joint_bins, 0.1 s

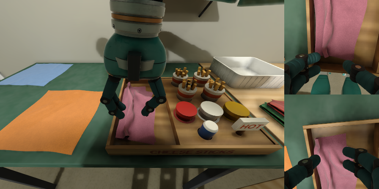R joints 78 15 -52 58 -115 93 -36, 540 17 107, 1 8 -100, -3 -100 -8, 35, tips 0 -27 145, 12 25 147, -12 25 147. L joints 85 32 -79 111 -99 89 5, 340 20 106, 0 8 -100, 0 -100 -8, 35, tips 0 27 146, 12 -26 147, -12 -25 147. Torso joints 487. Base. Head 0 40. Camera 193 0 273, 76 0 -64, 0 -100 0

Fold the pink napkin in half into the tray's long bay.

125 130 128 130 127 129 137 56 128 127 129 128 128 128 128 128 129 126 127 128 127 125 125 128 67 128 128 128 128 128 128 128 128 128 128 128 128 128 128 128
